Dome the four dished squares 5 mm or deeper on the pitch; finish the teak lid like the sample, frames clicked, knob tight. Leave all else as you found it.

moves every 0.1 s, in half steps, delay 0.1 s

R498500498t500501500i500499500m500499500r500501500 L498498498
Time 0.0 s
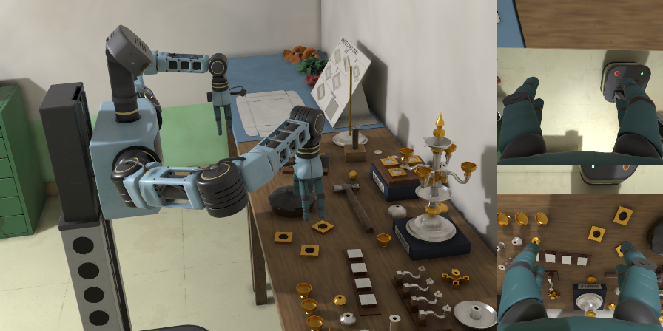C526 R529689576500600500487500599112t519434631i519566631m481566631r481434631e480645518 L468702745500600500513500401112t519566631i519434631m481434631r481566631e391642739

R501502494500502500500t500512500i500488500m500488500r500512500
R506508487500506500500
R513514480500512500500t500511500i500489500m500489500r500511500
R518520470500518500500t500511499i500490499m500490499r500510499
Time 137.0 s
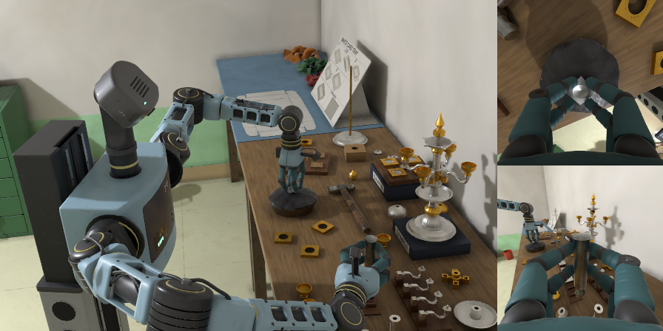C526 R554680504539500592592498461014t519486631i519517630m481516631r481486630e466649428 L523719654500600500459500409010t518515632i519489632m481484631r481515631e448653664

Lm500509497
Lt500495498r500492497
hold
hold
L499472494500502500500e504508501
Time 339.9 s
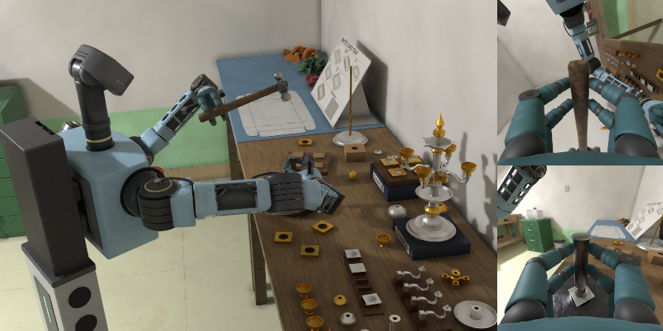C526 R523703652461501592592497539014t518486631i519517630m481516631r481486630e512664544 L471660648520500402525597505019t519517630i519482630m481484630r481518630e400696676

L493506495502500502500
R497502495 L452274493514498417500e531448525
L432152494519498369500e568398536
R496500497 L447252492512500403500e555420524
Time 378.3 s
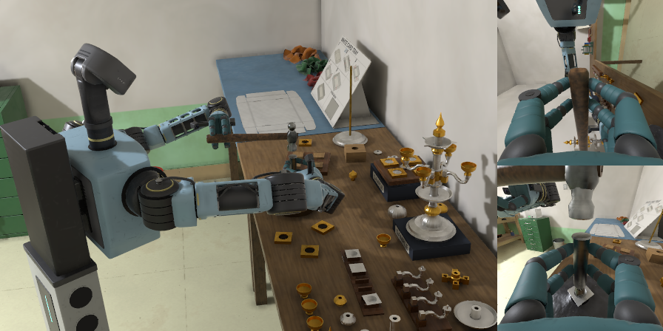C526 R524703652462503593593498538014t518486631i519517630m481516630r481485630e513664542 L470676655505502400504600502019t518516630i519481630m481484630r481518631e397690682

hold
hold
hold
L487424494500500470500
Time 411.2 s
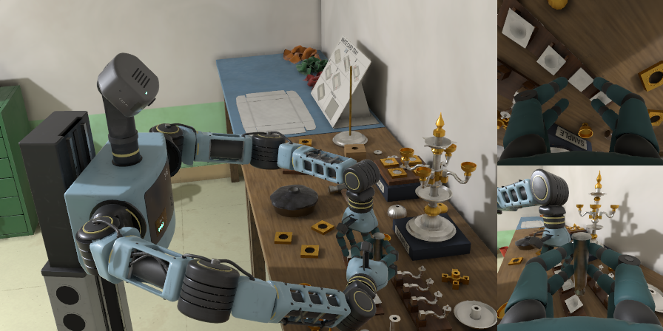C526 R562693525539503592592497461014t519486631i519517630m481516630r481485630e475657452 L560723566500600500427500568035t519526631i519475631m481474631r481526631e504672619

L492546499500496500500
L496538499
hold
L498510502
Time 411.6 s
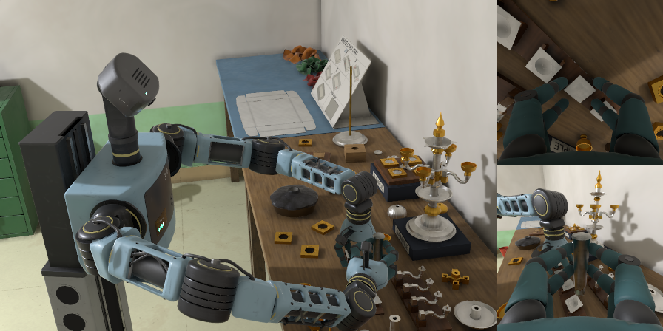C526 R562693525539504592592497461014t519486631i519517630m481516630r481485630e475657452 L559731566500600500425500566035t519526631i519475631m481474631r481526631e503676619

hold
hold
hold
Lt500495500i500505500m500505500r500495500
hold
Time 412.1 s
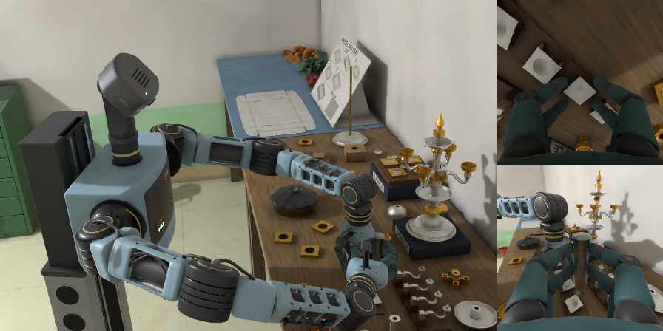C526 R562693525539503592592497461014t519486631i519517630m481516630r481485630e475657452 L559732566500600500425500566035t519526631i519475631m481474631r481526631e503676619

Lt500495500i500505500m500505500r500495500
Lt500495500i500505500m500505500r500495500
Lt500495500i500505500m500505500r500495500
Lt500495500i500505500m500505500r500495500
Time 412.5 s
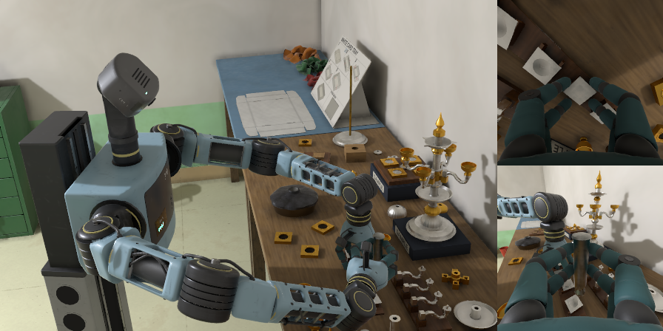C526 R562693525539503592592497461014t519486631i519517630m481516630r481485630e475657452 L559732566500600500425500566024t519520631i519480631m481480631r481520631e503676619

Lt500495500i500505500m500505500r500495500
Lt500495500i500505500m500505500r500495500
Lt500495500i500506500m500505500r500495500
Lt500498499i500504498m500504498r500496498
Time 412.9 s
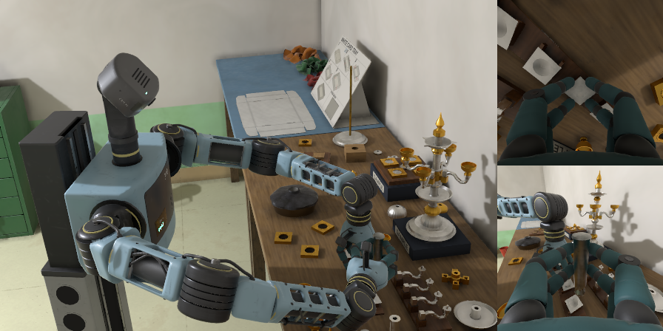C526 R562693525539503592592497461014t519486631i519517630m481516630r481485630e475657452 L559732566500600500425500566013t519514631i519485631m481485631r481515631e503676619

Lt500495498i500508497m500508497r500492497
Lt500495498i500508497m500508497
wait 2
L498494502
L498486502
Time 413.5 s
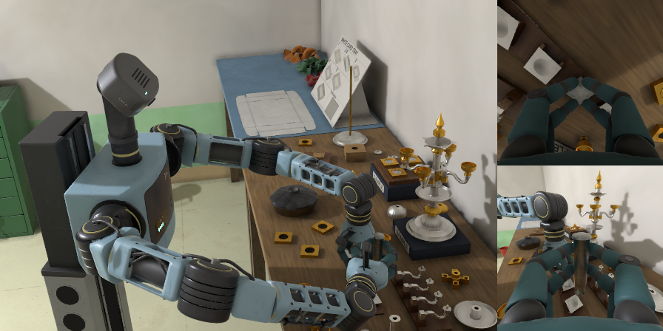C526 R562693525539503592592497461014t519486631i519517630m481516630r481485630e475657452 L559731566500600500425500566004t519510630i519490630m481489630r481511630e503676619

L498472500
L496464499
L496470501
hold
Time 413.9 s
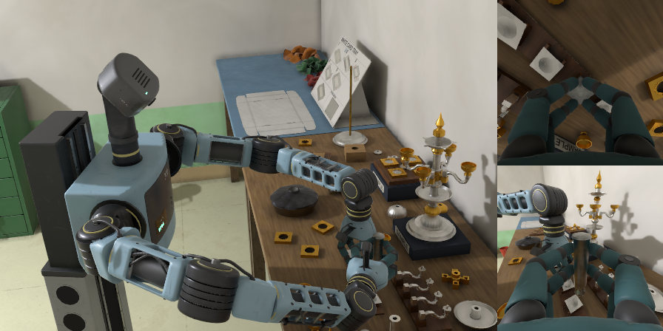C526 R562693525539503592592497461014t519486631i519517630m481516630r481485630e475657452 L559727566500600500425500566004t519510630i519490630m481490630r481511630e503675619

L498494502
hold
hold
L492474515500514500500
L483452536500530500500
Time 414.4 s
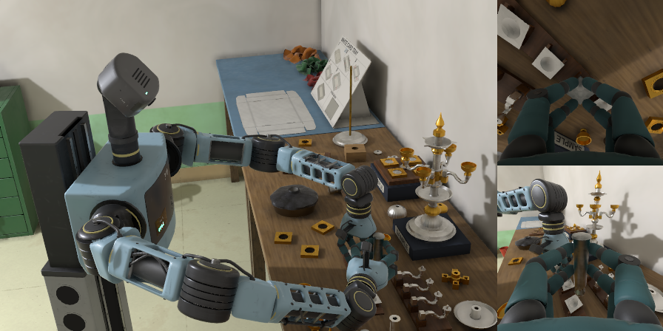C526 R562693525539503592592497461014t519486631i519517630m481516630r481485630e475657452 L559726566500600500425500566004t519510630i519490630m481490630r481511630e503674619

L465444574500562500500e488476581
L451452606500590500500
L441464631500612500500
L436474640500622502500
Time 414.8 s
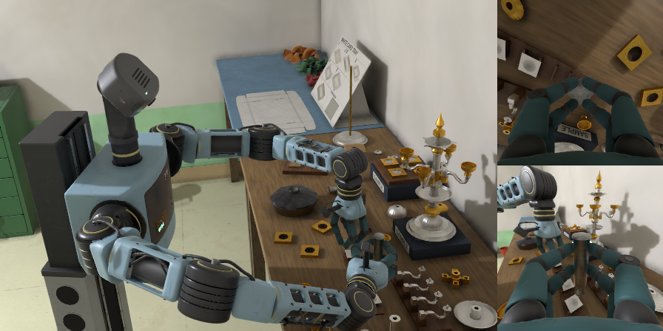C526 R562693524539503592592497461014t519486631i519517630m481516630r481485630e475657452 L554718578501600500455501589004t519510630i519490630m481490630r481511630e502671631

L435478644502624502500
L433480644502626502500
L433480644502626502500
L433480642502626502500
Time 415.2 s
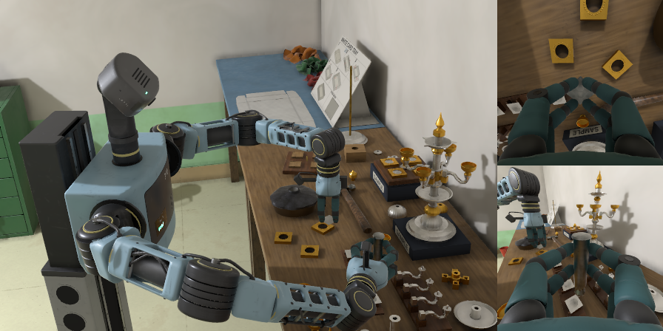C526 R562693525539504592592497461014t519486631i519517630m481516630r481485630e475657452 L543714602501600499525500597004t519510630i519490630m481490630r481511630e490669654

L435480642502626502500
L435478642502626500500
L436480640502624500500
Rt499529484i501458470m501457467r501542467 L436480634502618500500
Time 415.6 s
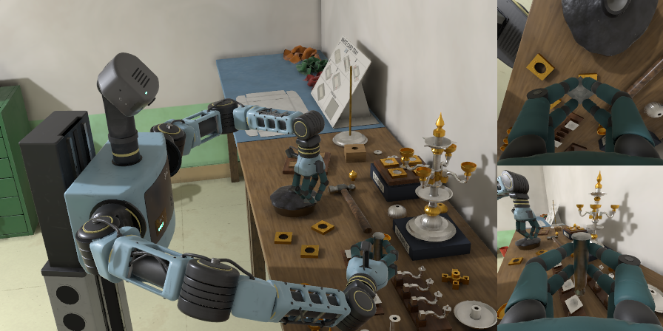C526 R562693525539504592592497461014t519486631i519517630m481516630r481485630e475657452 L533711626501600499583500556004t519510630i519490630m481490630r481511630e473666670

L445482613502600500500
L458486585502576502500
L475490551502546502500
hold
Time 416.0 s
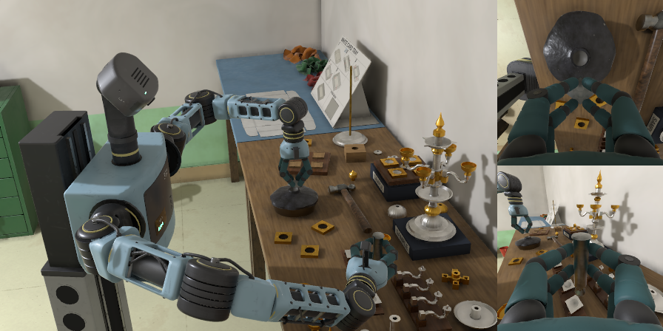C526 R562692525539504592592497461014t518486631i519517630m481516630r481485630e475657452 L524708644501600499600499503004t519510630i519490630m481490630r481511630e456660677

L495498505502508500500
hold
hold
hold
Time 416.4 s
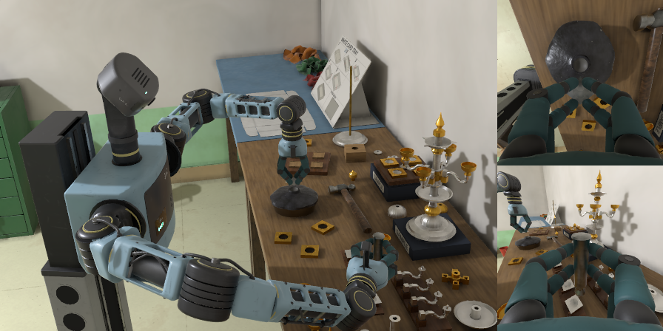C526 R562693525539504592592497461014t518486631i519517630m481516630r481485630e475657452 L524708646500600500600500497004t519510630i519490630m481490630r481511630e454660678

hold
hold
L498498498
hold
hold
L496498497
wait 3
L498508514
L500520528
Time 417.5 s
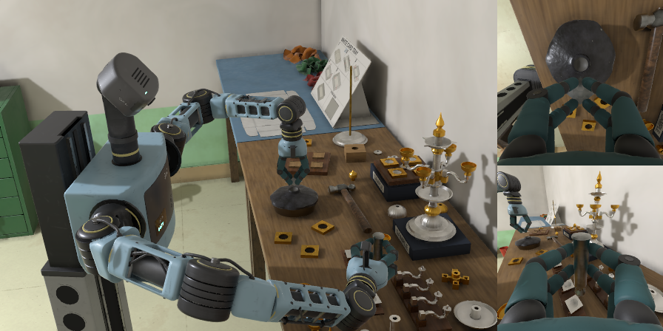C526 R562693525539504592592497461014t518486631i519517630m481516630r481485630e475657452 L523708646500600500600500497004t519510630i519490630m481490630r481511630e454660678

L500534542498500500500
L500542544
L499544532
L498540516
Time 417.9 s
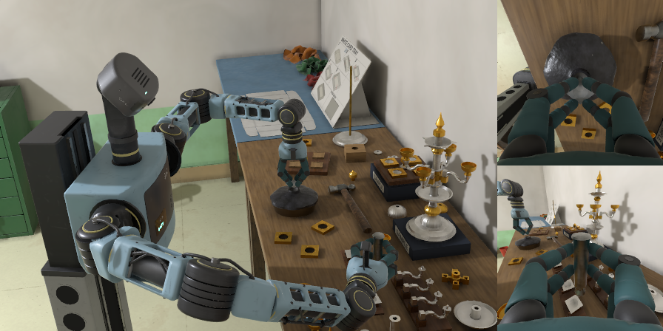C526 R562693525539504592592497461014t518486631i519517630m481516630r481485630e475657452 L524714652500600499600500497004t519510630i519490630m481490630r481511630e452659679

L497526504
hold
hold
hold
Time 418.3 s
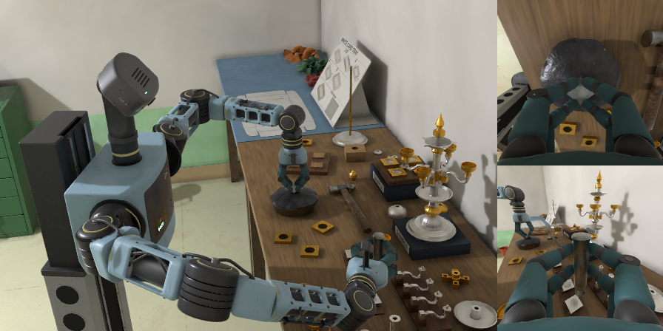C526 R562693525539504592592497461014t518486631i519517630m481516630r481485630e475657452 L524719654500600499600500497004t519510630i519490630m481490630r481511630e451659679

hold
Lt499501500i500500499m500500499r500499500
Lt499508501i500492501m500492501r500507501
Lt499513501i500486501m500487501r500512501
Lt500512500i500486501m500487501r500512500
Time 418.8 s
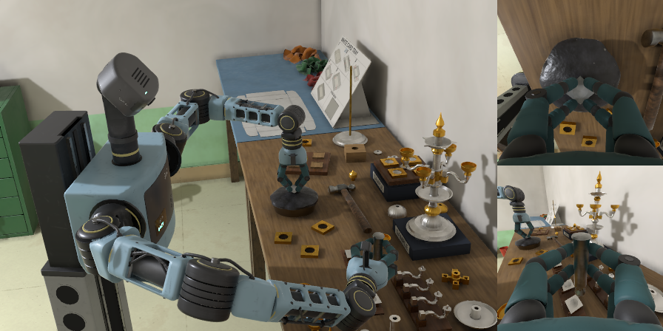C526 R562693525539504592592497461014t518486631i519517630m481516630r481485630e475657452 L524719654500600499600500497011t518514631i519487630m481487630r481514631e451659679

Lt500507500i500491500r500508500
Li500496500m500496500
hold
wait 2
L498470498500498500500t500505500i500495500m500495500r500505500
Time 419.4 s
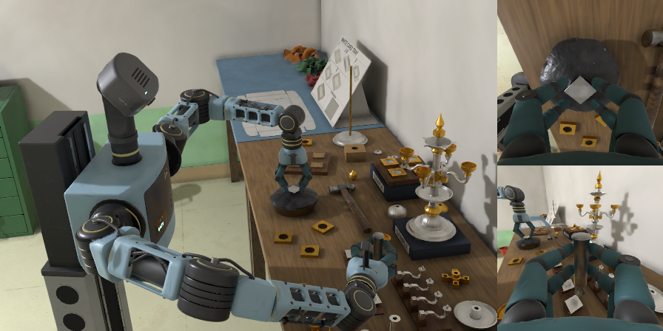C526 R562693525539504592592497461014t518486631i519517630m481516630r481485630e475657452 L524719654500600499600500497032t518524631i519476631m481476631r481524631e451659679

L503444496500490500500
L518430484500460500500
L536440473500426500500
L550466463502398500500
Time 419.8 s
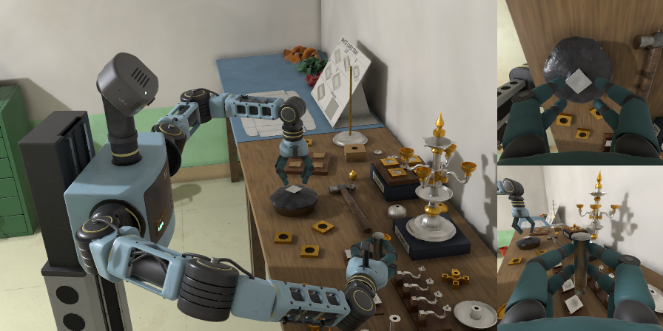C526 R562693525539504592592497461014t518486631i519517630m481516630r481485630e475657452 L526711652500600499600500510041t518528631i519472631m481472631r481528631e452659679

L556490460502386500500e574518476
L559504458502382500500e573514472
L559508458502380498500
L559510456502380498500
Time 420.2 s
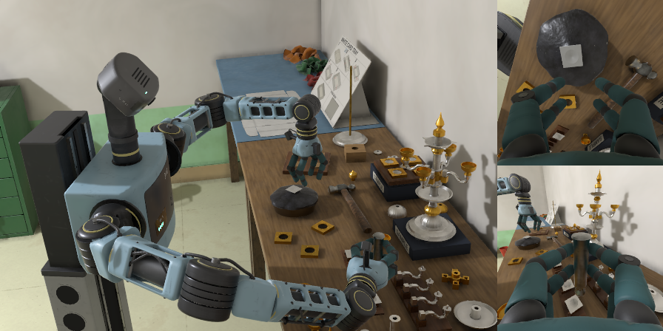C526 R562693525539504592592497461014t518486631i519517630m481516630r481485630e475657452 L535709646500600500573500568041t518529631i519471631m481471631r481529631e463662675

L559510456504378499500
L559510456502378498500
L559510456503378496500
L557510456503380496500
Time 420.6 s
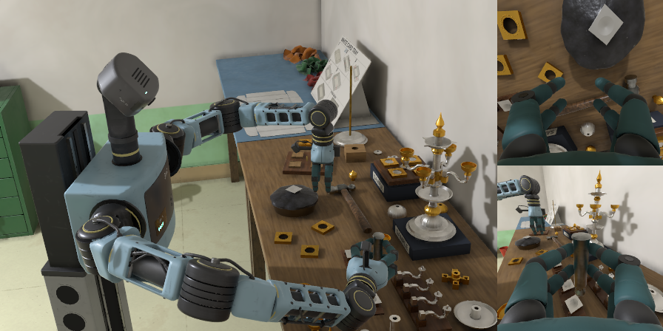C526 R562693525539504592592497461014t518486631i519517630m481516630r481485630e475657452 L546711639499600502511499599041t518529631i519471631m481471631r481529631e475665668

L557510458503380496500
L557510458503380494500e558504446
L559510456505380495500
L559510456505380495500
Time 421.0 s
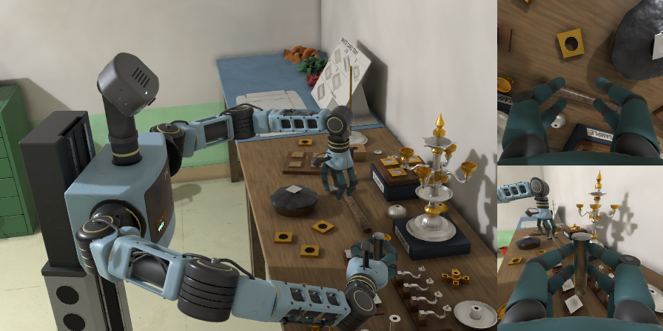C526 R562693525539504592592497461014t518486631i519517630m481516630r481485630e475657452 L556713632499600503444497583041t518529631i519471631m481471631r481529631e485667660

L559510456503380494500
L557510458503382492500
L554510461503388492500
L545508466503406492500
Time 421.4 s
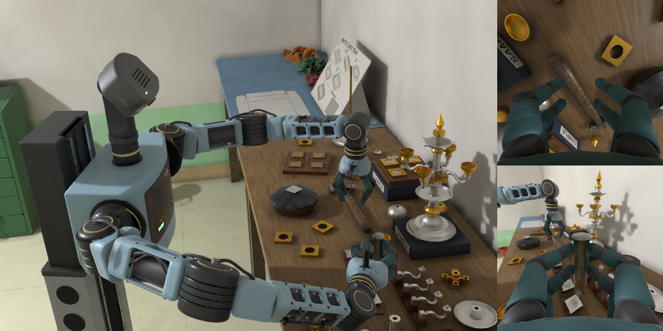C526 R562693525539504592592497461014t518486631i519517630m481516630r481485630e475657452 L567715624499600504404498527041t518529631i519471631m481471631r481529631e494668649

L534504475503426494500
L518502484503456496500
hold
L500498500500494498500
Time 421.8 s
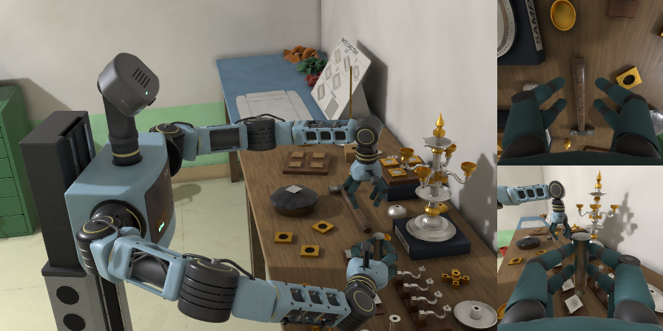C526 R562693525539504592592497461014t518486631i519517630m481516630r481485630e475657452 L572716620499600505401499487041t518529631i519471631m481471631r481529631e499668639

hold
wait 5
L496498501
hold
hold
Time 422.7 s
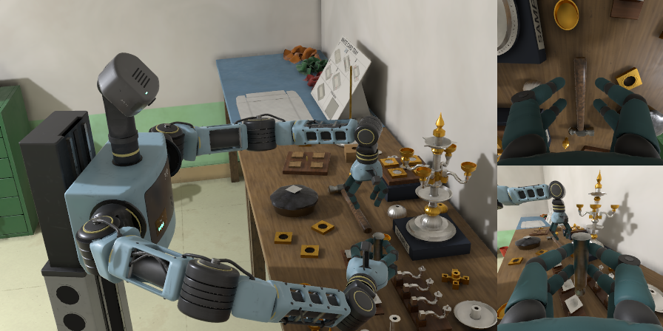C526 R562693525539504592592497461014t518486631i519517630m481516630r481485630e475657452 L573716620499600505401500486041t518529631i519471631m481471631r481529631e499668639

hold
L496514499
L496532497500498500500
L494552497
L496562497
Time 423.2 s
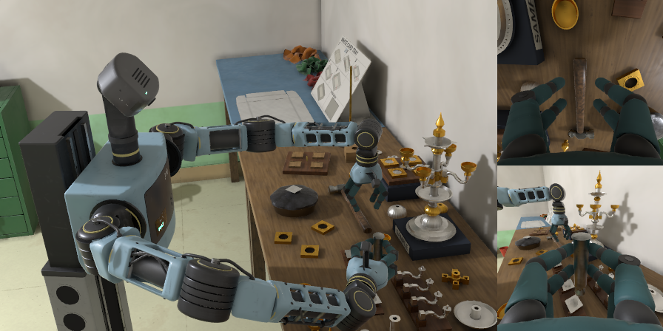C526 R562693525539504592592497461014t518486631i519517630m481516630r481485630e475657452 L572719620499600505401500485041t518529631i519471631m481471631r481529631e499669639

L496568499e499522492
L496566501
L496556501
L496542501
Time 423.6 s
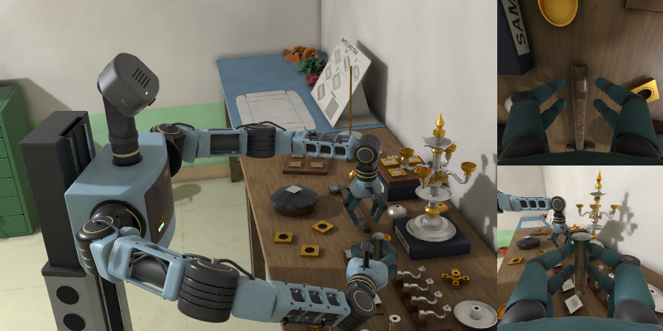C526 R562693525539504592592497461014t518486631i519517630m481516630r481485630e475657452 L572731620499600506401500485041t518529631i519471631m481471631r481529631e499673638

L496524501
hold
hold
hold
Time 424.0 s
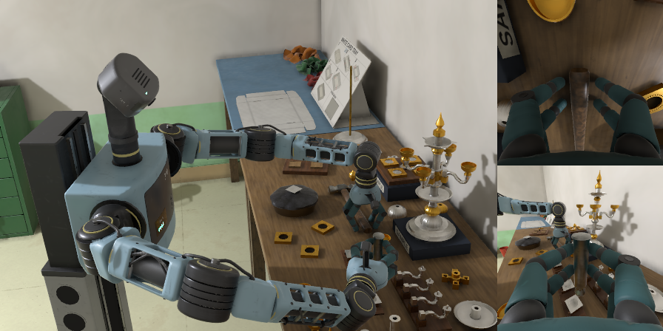C526 R562693525539504592592497461014t518486631i519517630m481516630r481485630e475657452 L572735620499600505401500485041t518529631i519471631m481471631r481529631e498675638

Lt500501500
hold
Lt500495500i500505500m500505500r500495500
hold
Lm500505500r500495500
Lt500495500i500505500m500505500r500495500
Lt500495500m500505500r500495500
